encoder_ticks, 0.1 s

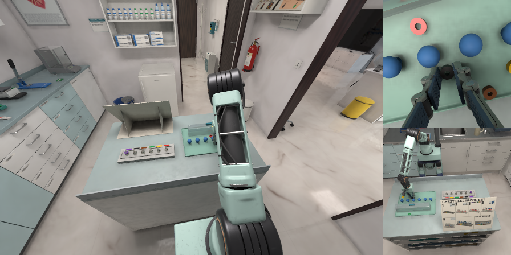R joints 3 51 -18 90 21 42 -30, 557 -146 887, -1 0 -100, 0 -100 0, 22. Torso joints 430. Base. Camera 2 122 1572, 72 -11 -68, -16 -99 0
2079,2630,1840,3075,2287,2530,1705,22,430,0,0,2048

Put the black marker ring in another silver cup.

2074,2614,1836,3078,2282,2542,1710,14,430,0,0,2048
